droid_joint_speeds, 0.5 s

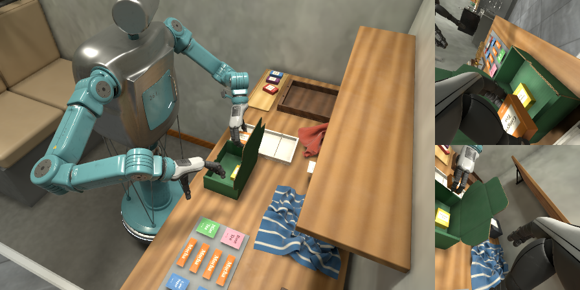R joints 33 71 -12 108 97 -55 -38, 506 -336 235, 39 12 -91, 54 77 33, 96, tips 15 -12 123, 21 106 124, 4 106 125. L joints 51 18 -45 105 51 -79 -34, 495 16 117, 36 4 -93, -8 100 1, 65, tips 15 -7 124, 21 -87 125, 4 -87 125. Torso joints 333. Base. Camera 775 -828 965, -29 64 -71, 91 42 0

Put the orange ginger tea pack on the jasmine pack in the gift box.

[0.00, 0.00, 0.00, 0.00, 0.00, 0.00, 0.00, 0.00, 0.000, 0.000, 0.000, 0.000, 0.000, 0.000, 0.000, 0.000, 0.000, 0.18, -0.43, -0.17, -0.58, -0.06, 0.17, -0.16, 0.48, 0.000, 0.000, 0.000, 0.000, 0.000, 0.000, 0.000, 0.000, 0.000, 0.000, 0.000, 0.000, 0.000]
